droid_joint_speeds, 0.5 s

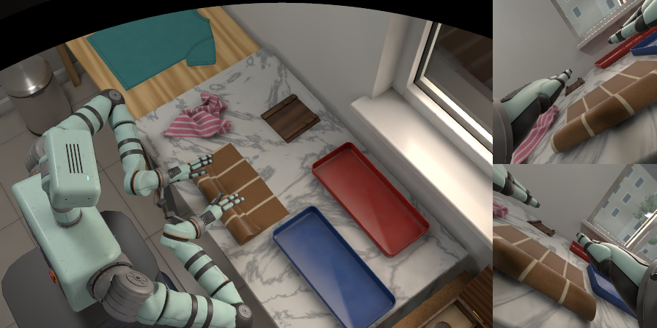R joints 50 44 -70 138 27 -117 135, 427 -73 73, 45 19 -87, 89 -10 44, 23, tips 49 86 63, 22 118 84, 3 126 89. L joints 68 46 -87 137 36 -121 155, 427 69 72, 45 -18 -87, -89 -9 -44, 25, tips 46 -87 63, 22 -121 81, 4 -129 86. Torso joints 223. Base. Camera 102 -799 1694, 26 44 -86, 82 -57 -4

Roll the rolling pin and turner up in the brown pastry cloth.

[-0.14, -0.03, -0.33, -0.13, -0.41, 0.10, 0.16, 0.69, -0.002, 0.001, 0.000, 0.000, 0.000, 0.000, 0.000, 0.000, 0.000, -0.47, -0.11, -0.01, -0.14, -0.53, 0.11, -0.19, 0.69, 0.000, 0.000, 0.000, 0.000, 0.000, 0.000, 0.000, 0.000, 0.000, 0.000, 0.000, 0.000, 0.000]
